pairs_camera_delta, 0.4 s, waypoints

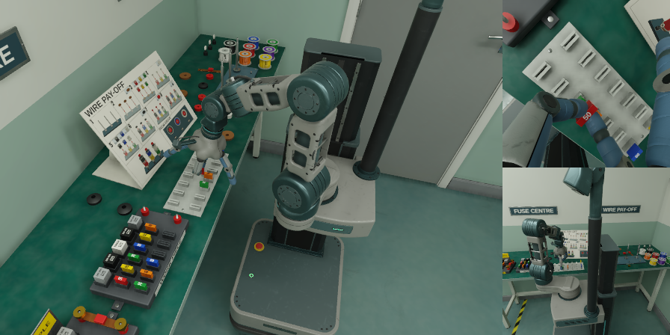R -158 3 1077, -30 63 72, 25 -68 69, 1, tips 0 -10 156, 109 0 150, 0 10 156, -109 0 150. Base. Camera 869, 5 -71 -70

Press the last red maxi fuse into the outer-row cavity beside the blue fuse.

position x=-33 y=+73 z=-77 rotation rx=-0.3 ry=-0.6 rz=+0.3 grip=-1 thumb thumb_x=+0 thumb_y=+24 thumb_z=-17 index index_x=-11 index_y=+0 index_z=+5 middle middle_x=+0 middle_y=-36 middle_z=-30 ring ring_x=+11 ring_y=+0 ring_z=+5 | base forward=+0 left=+0 turn_left=+0.0
